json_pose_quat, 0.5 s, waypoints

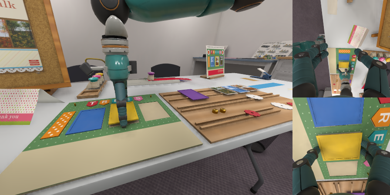R 444 -17 781, 0 0 -100, 100 0 0, 101, tips 0 -62 146, 12 55 147, -12 56 147. L 399 294 1045, 1 0 -100, 100 0 1, 67, tips 0 43 146, 12 -41 146, -12 -41 146. Base. Head -14 24. Camera 183 -23 928, 89 -23 -41, -25 -97 0
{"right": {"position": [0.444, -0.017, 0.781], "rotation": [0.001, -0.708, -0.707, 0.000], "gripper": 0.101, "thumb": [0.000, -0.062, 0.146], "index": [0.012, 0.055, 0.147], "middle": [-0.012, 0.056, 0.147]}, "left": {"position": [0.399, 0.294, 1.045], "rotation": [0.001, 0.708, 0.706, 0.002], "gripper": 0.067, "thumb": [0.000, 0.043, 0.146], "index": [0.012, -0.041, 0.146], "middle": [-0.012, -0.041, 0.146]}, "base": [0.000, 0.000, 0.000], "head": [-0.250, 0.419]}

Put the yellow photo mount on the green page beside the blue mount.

{"right": {"position": [0.443, -0.017, 0.781], "rotation": [0.003, -0.704, -0.710, 0.001], "gripper": 0.103, "thumb": [0.000, -0.064, 0.146], "index": [0.012, 0.057, 0.147], "middle": [-0.012, 0.058, 0.147]}, "left": {"rotation": [-0.001, 0.708, 0.707, 0.000], "gripper": 0.068, "index": [0.012, -0.042, 0.146], "middle": [-0.012, -0.042, 0.146]}, "head": [-0.240, 0.416]}
